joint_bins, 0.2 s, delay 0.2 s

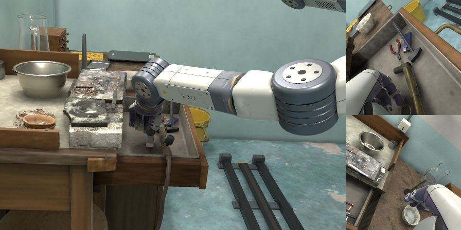R joints 84 58 -50 111 -110 99 -136, 537 -284 358, 0 0 -100, 100 0 0, 96, tips 15 -12 123, 21 106 124, 4 106 125, -13 107 122, -28 104 102. L joints 66 11 -75 50 94 -55 -55, 657 -8 7, 5 1 -100, -17 99 0, 7, tips 17 -31 107, 18 -62 108, 6 -43 68, -10 -40 60, -21 -40 55. Torso joints 597. Base. Camera 554 906 442, 5 -93 -36, -99 -9 8

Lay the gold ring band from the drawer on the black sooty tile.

128 128 128 128 128 128 128 255 128 128 128 128 128 128 128 128 128 128 128 128 128 128 128 130 129 129 131 127 126 131 0 128 128 128 128 128 128 128 128 128 128 127 127 128 127 127 128 128 128 128
